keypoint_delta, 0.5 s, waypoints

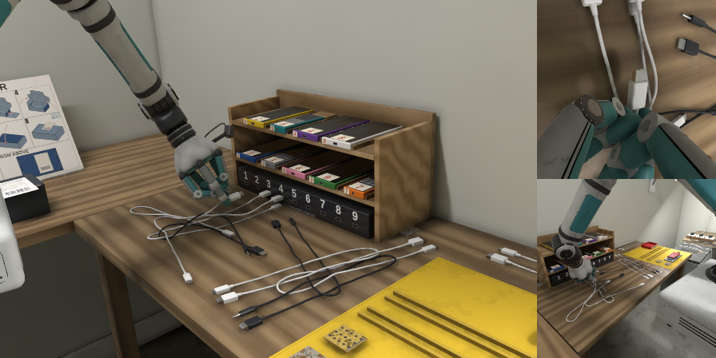R -125 423 1049, 49 84 -22, -41 0 -91, 3, tips 0 0 138, -21 7 91, 9 12 148, 13 5 115, 10 -7 116. Base. Camera 459, -2 34 94, 100 7 0

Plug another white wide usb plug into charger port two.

R497504523506497530522496536t500501500i500499503m499498500r499496496l502504496 B500500500
